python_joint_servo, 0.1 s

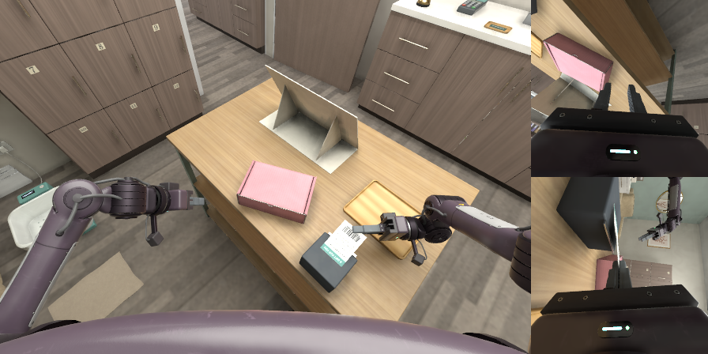R joints 45 46 -89 42 -64 83 62, 412 -261 901, 1 99 -16, -16 16 98, 0. L joints -7 37 2 116 -69 -35 91, 452 212 975, 44 -36 -82, 10 93 -36, 30. Torso joints 864. Base. Camera 129 1 1564, 58 2 -82, 3 -100 0
right.servo_j([0.782, 0.800, -1.550, 0.737, -1.120, 1.440, 1.081])
right.gripper.move(0.000)
left.servo_j([-0.128, 0.649, 0.041, 2.028, -1.207, -0.606, 1.582])
left.gripper.move(0.030)
torso.move(0.864)
base.move(0.000, 0.000, 0.000)

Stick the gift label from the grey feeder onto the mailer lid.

right.servo_j([0.807, 0.904, -1.455, 0.869, -1.206, 1.371, 1.092])
left.servo_j([-0.133, 0.650, 0.044, 2.032, -1.206, -0.605, 1.582])
